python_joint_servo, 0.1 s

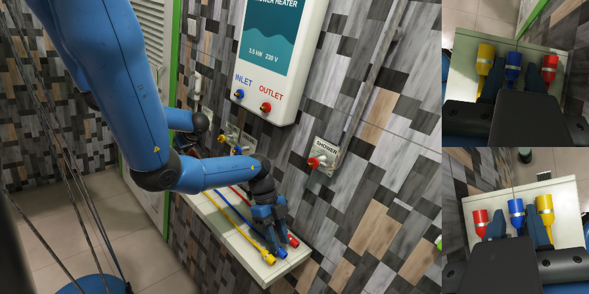R joints -2 10 69 -36 -78 100, 506 -325 40, 8 -57 -82, -100 -2 -9, 32. L joints -17 13 65 -35 -87 114, 496 223 41, 5 58 -82, 100 3 8, 32. Torso joints 804. Base. Camera -14 -624 627, 57 67 -49, 80 -58 13
right.servo_j([-0.041, 0.183, 1.201, -0.622, -1.360, 1.745])
right.gripper.move(0.032)
left.servo_j([-0.292, 0.228, 1.141, -0.605, -1.519, 1.995])
left.gripper.move(0.032)
torso.move(0.804)
base.move(0.000, 0.000, 0.000)

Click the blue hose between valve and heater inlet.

right.servo_j([-0.023, 0.199, 1.139, -0.629, -1.310, 1.759])
left.servo_j([-0.275, 0.237, 1.082, -0.611, -1.467, 2.010])
